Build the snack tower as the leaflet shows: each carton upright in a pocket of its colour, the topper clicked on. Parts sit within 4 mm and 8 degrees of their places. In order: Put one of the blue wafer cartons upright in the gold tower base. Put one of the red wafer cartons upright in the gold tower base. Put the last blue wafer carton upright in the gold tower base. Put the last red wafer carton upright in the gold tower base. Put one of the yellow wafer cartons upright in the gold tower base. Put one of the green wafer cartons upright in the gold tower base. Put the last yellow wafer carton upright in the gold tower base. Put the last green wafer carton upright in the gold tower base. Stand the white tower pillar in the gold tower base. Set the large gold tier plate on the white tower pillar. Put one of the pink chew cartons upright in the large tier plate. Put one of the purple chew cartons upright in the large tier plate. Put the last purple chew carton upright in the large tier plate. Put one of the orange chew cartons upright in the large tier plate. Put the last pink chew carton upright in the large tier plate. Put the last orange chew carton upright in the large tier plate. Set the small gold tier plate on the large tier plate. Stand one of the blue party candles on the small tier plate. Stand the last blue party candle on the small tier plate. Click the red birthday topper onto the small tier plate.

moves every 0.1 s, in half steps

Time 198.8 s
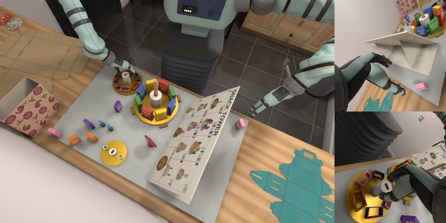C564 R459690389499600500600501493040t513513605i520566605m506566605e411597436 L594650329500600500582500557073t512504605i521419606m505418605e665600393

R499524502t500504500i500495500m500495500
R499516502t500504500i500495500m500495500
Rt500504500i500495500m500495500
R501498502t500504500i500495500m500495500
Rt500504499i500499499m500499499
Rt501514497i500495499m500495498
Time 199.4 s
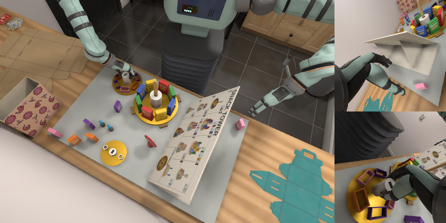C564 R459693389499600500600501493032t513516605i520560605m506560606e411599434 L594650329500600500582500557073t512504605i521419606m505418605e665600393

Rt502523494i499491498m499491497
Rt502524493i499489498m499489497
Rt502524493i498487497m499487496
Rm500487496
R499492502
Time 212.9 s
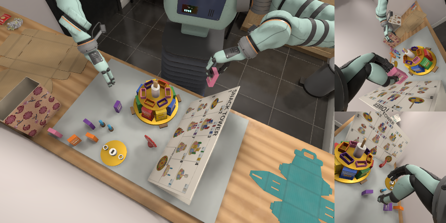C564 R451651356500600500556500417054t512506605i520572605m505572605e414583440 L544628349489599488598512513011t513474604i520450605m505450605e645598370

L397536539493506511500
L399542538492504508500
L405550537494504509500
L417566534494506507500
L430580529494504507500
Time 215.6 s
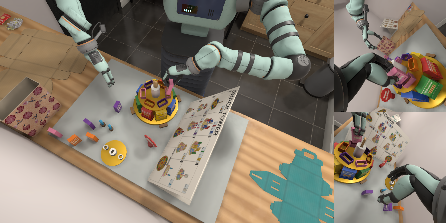C564 R451651356500600500556500417054t512506605i520572605m505572605e414583440 L513663360479596483597522504011t513474604i520450605m505450605e618626357

L510514511502502499500
L499516502512500487500
L487514488521500476500
L481514485524500473500t500488496m500504499
L485514488521500475500
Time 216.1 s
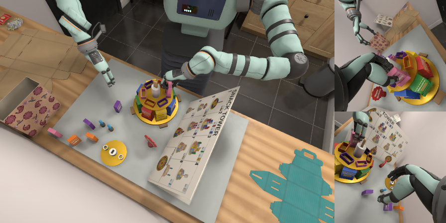C564 R451651356500600500556500417054t512506605i520572605m505572605e414583440 L511668359492600497600508505011t513473604i520450605m505449605e611621355

L493508494514500485500
hold
hold
hold
R502490501501498498500t500503500i500497500m501497500 L501496502t501491497i499505498
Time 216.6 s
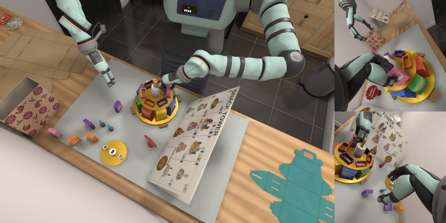C564 R451651356500600500556500417054t512506605i520572605m505572605e414583440 L511669358499600503600501506011t513473604i520450605m505449605e607619354

R502486499503494497500t500508500i500495500m501495500 L501494502t500497499i500502499m500501499
R501504496508486492500t500510500i500495500m500495500 L502494501t500501500i500499500m500499500
R503526490512476487500t500504500i500495500m500495500 Lt500501500m500498500
R502544486515470481500t500503500i500495500m500495500 L502496501t500501500i500498500m500498500
R502558484520466480500t500502500i500498500m500498500 L502492501t500502500i500497500m500497500
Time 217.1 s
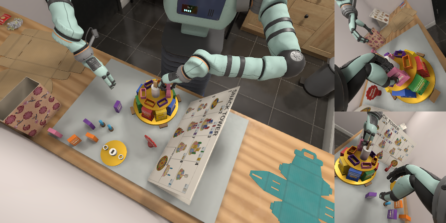C564 R451655354510599510569501428039t513514605i520565605m506565605e414587431 L510668358499600503600501506015t513475604i520448605m505447605e607619354

R505564483522464481500t501511498i499495499m500495498e506574423 L501488502t500505500i500494500m500494500
R506564483521464483500t500501500i500499500m500499500e507610425 L503480503t500504500m500495500
R506564485523464483500t501508498i500494499m500495499e516630430 L503454503t500502500m500497500
R505564487524466486500t500496501i500500501m500500501e533632430 L506426502
R503558488521470489500i500501500e548616436 L515402498498498499500
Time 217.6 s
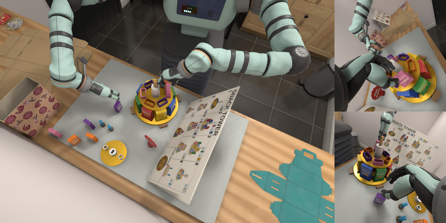C564 R453673349518591536590500456027t513521604i520560605m505561605e419615412 L511659358499600503600501506025t512479604i520442605m505442605e608612354

R504554493518476494500e555594440 L528392495500494500500
R505544497511484499500i500501500m500501500e546566458 L548398490500492500500
R504534501506492502500e533544476 L565410480500490500500
R504518501e520526487 L584432472500486500500
R504506501e510514492 L597456468501482498500
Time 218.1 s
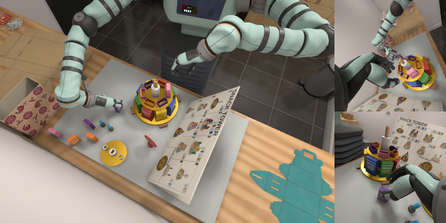C564 R453685348516586548595500468034t513516605i520562605m506562605e428632403 L525634353498600502599501515025t512479604i520442605m505442605e622596358

R502500501 L604478465499480498500
L607490464498480499500
R501496502 L607496464501480498500
L609498462501480498500
L609500462499480498500
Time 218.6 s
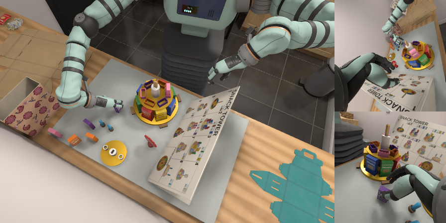C564 R453686348516587547595501468034t513516605i520562605m506562605e428632403 L553631343499600501594501533025t512479604i520442605m505442605e646595372

L607500464499480498500
L607502464499480498500
L605506463499480498500
L600522466501482498500
L591536470501484498500
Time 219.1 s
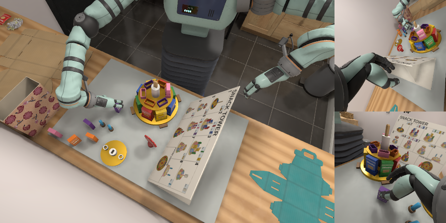C564 R453685348516587547595501468034t513516605i520562605m506562605e428632403 L582634333499600500587501550025t512479604i520442605m505442605e661594388

L572552477499486498500
L550560484498490499500
L527554493
L511542499501498498500
L502524501
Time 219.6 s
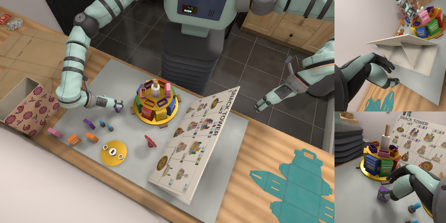C564 R453685348516587547595501468034t513516605i520562605m506562605e429632403 L594648329500600500583500556025t512479604i520442605m505442605e665597393

L499508502
hold
hold
hold
L499498502
Rt500504500i500497500m500497500
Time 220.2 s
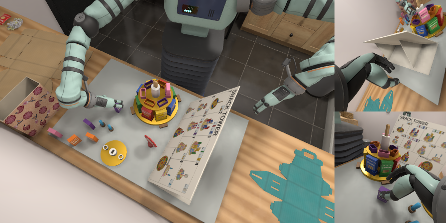C564 R453685348516587547595501468034t513516605i520562605m506562605e429632403 L594650329500600500583500556025t512479604i520442605m505442605e665598393

R499508502499500498500t500507500i500495500m500495500
R499520502i500495500m500495500
R501528504t500506500i500495500m500495500e517528492
R501532504t500505500i500495500m500495500e520534493
R501528502t500505500i500495500m500495500e521528491
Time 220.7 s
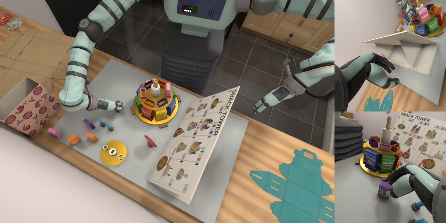C564 R453693348517587547595499468017t513525605i520554605m505555605e431638403 L594650329500600500583500556025t512479604i520442605m505442605e664598393

R499520502t500505500i500495500m500495500e519520490
R499510504t500506500i500495500m500495500e510512492
R501502504t500503499i500499500m500499500
Rt500508497i499497498m500498498
Rt501512496i499495498m499496498
Rt501513495i499494498m499494497
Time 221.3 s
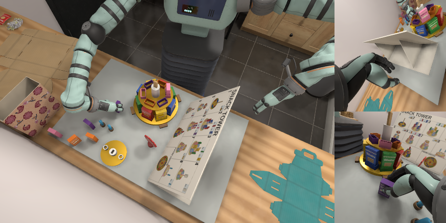C564 R453695348516587547595499468012t513528605i520552605m506552605e433640402 L594650329500600500583500556025t512479604i520442605m505442605e664598393

hold
Rt501512496i499493498
hold
hold
R501488502
R502478507501502498500
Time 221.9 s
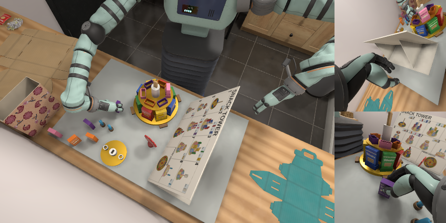C564 R453694348516587547595499468011t513528604i520552605m505552605e433640403 L594650329500600500583500556025t512479604i520442605m505442605e664598393

R505464522501506496500e475502531
R508450539502512494500e454502556
R516444558503520490500
R524446568502526486500
R534444567502530484500
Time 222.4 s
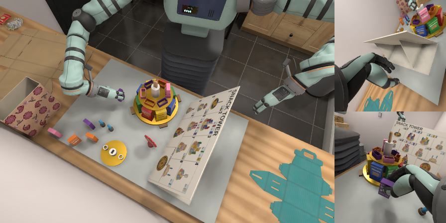C564 R456683358526585545590495457011t513528604i520552605m505552605e419639421 L594650329500600500583500556025t512479604i520442605m505442605e665598393

R544444561502532484500
R554444547501532482500
R562442533501532482500
R567444520500532484500
R570448510500532484500
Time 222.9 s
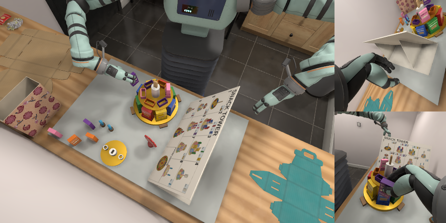C564 R473667370552579532570483430011t513528604i520552605m505552605e412634440 L594650329500600500583500556025t512479604i520442605m505442605e664598393

R568454501498528485500
R559466497497522487500
R540488496498516491500
R523508498499510496500
R510512501
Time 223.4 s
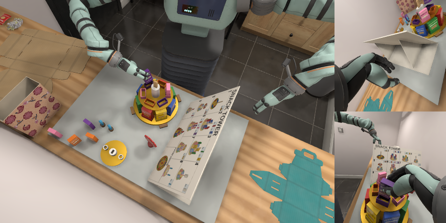C564 R486661369563574521554477419011t513528604i520552605m505552605e411635443 L594650329500600500583500556025t512479604i520442605m505442605e664598393

R502506501
R499500502501500498500
hold
hold
hold
hold
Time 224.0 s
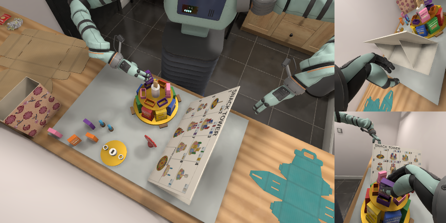C564 R486663369564574521553476419011t513528604i520552605m505552605e412636443 L594650329500600500583500556025t512479604i520442605m505442605e664598393

R499498502497502497500
R499500502496504493500
R499504502
R499506502
R493512504
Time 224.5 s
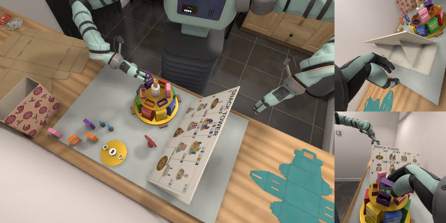C564 R486664369567572518551473418011t513528604i520552605m505552605e412638444 L594650329500600500583500556025t512479604i520442605m505442605e664598393

R490516506501500502500
R502514501506500516500
R518512496510500532500
R522512495511500536500
R520512495510500532500
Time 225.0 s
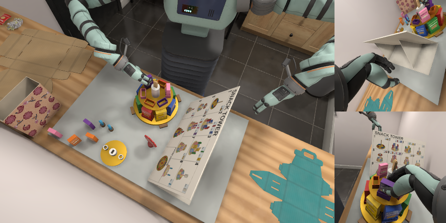C564 R488669369553582524555488417011t513528604i520552605m505552605e411633438 L594650329500600500583500556025t512479604i520442605m505442605e664598393

R511506497505500520500
hold
hold
hold
hold
R501496502t500508498i499495499m500496499
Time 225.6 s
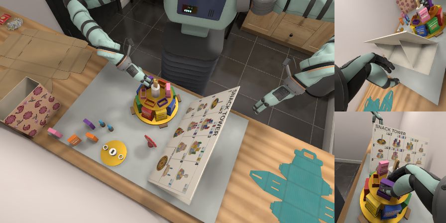C564 R489670368545585525556495417011t513528604i520552605m505552605e412630434 L594650329500600500583500556025t512479604i520442605m505442605e664598393

Rt500502500i500499500m500499500
Rt500499500i500501500m500501500
R499496502t500499500i500502500m500502500
R499494502t500498500i500502500m500502500
R499492502t500498500i500503500m500503500
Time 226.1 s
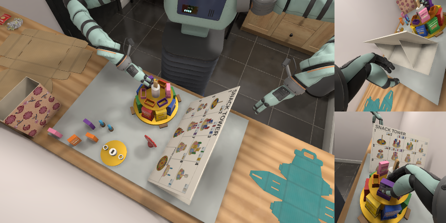C564 R489669368545585525556495417016t513526605i520554606m505554605e412630434 L594650329500600500583500556025t512479604i520442605m505442605e664598393

R501490502t500495500i500504500m500504500
R499482502m500503500
R490464497500504500500
R478452490500510500500
R457474476500522500500
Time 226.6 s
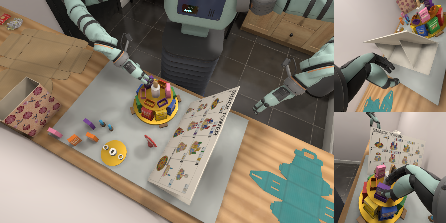C564 R487663367546585524553495415024t513521605i520558606m505558605e411625435 L594650329500600500583500556025t512479604i520442605m505442605e664598393

R435500462501532502500
R426516458501538502500
R424522457500538500500
R426522458500538500500
R428522460501538502500
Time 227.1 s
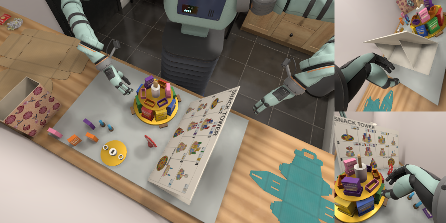C564 R468667355551585509522497402024t513521605i520558606m505558605e409623440 L594650329500600500583500556025t512479604i520442605m505442605e664598393

R428522458501538502500
R428522458501538502500
R426522458499538502500
R426520458499538502500
R428520458501538502500
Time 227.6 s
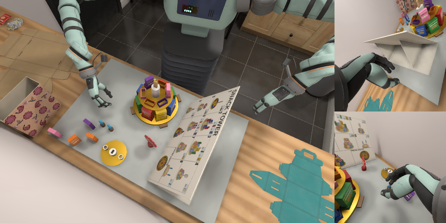C564 R448673342551586492486498401024t513521605i520558606m505558605e409624439 L594650329500600500583500556025t512479604i520442605m505442605e664598393

R429522457501538502500
R431522457501538502500
R430520459499536502500
R437522463500532500500
R448522468500528500500
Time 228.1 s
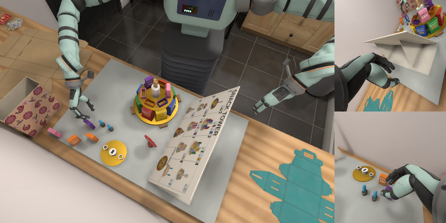C564 R428680330545586477455500411024t513521605i520558606m505558605e412628433 L594650329500600500583500556025t512479604i520442605m505442605e664598393

R466524479499520502500
R484526492499510502500
R494518498
R499508502499502502500
R501502502
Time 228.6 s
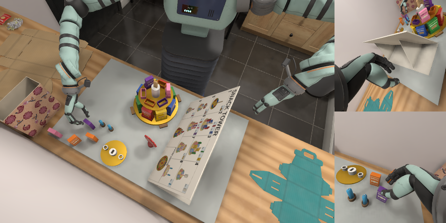C564 R423685326542586473446500416024t513521605i520558606m505558605e413632431 L594650329500600500583500556025t512479604i520442605m505442605e664598393

hold
hold
R502498499t500498500i500501500m500502500
R504502499i500502500
R504510501
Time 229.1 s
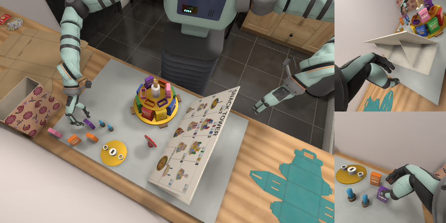C564 R424686326542587473446500416027t513519605i520559606m505559605e413633430 L594650329500600500583500556025t512479604i520442605m505442605e664598393

R501518502
R499526502
R499530502
R501526502
R501518502502500501500
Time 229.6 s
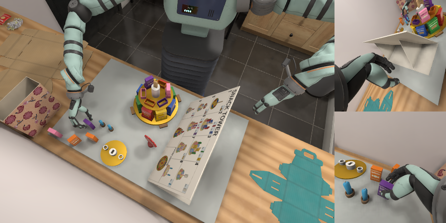C564 R423694326542587473446500416028t513519605i520560606m505560605e415637430 L594650329500600500583500556025t512479604i520442605m505442605e664598393

R501508502
hold
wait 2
Rt500506500i500494500m500495500
hold
Rt500506500i500493500m500495500
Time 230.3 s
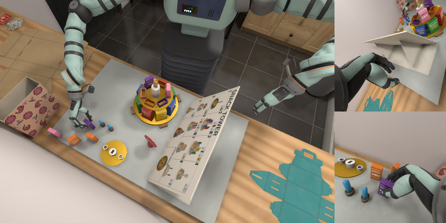C564 R424695326542587474447500416019t513524605i520555606m505556605e415638429 L594650329500600500583500556025t512479604i520442605m505442605e664598393

Rt500506500i500493500m500495500
Rt500505500i500493500m500495500
Rt500501500i500498500m500495500
Rt500504499i499496499m500499500
Rt501510497i499495498m500498498
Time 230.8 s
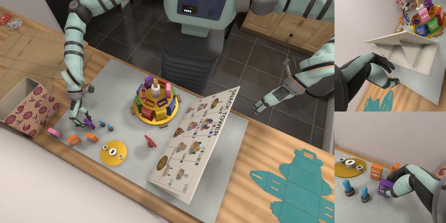C564 R424695326542587474446500416013t513526605i520550606m505552606e415638429 L594650329500600500583500556025t512479604i520442605m505442605e664598393

Rt501515495i499493497m500496497
Ri499492497m500495497
hold
Rt502513496
hold
hold
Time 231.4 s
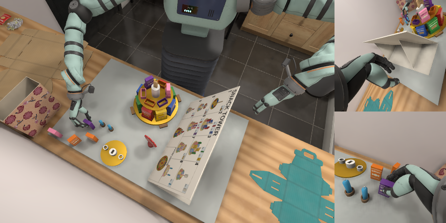C564 R424695326542587474447500416011t512527605i521550606m506552605e415638429 L594650329500600500583500556025t512479604i520442605m505442605e664598393

R501488502
R503474503
R508448502500498500500
R515424504500494500500e487454503
R535410509502486501500
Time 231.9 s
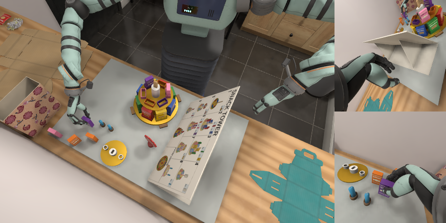C564 R425685326542587474448500415011t512527605i521550606m506552605e413631430 L594650329500600500583500556025t512479604i520442605m505442605e664598393

R554410514506478502500
R575426515508472500500
R587442516510466503500
R594458518510462503500t503513496
R600472520510460503500
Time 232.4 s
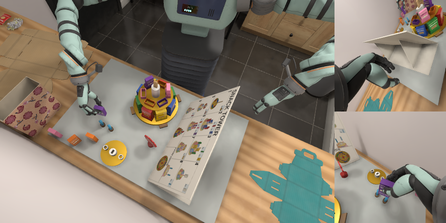C564 R445667331545589493473506404011t512527605i521550606m506552605e412622428 L594650329500600500583500556025t512479604i520442605m505442605e664598393

R602478520509460504500
R602480520509460504500
R602482520509462504500
R602482520509462504500
R602482522509462506500
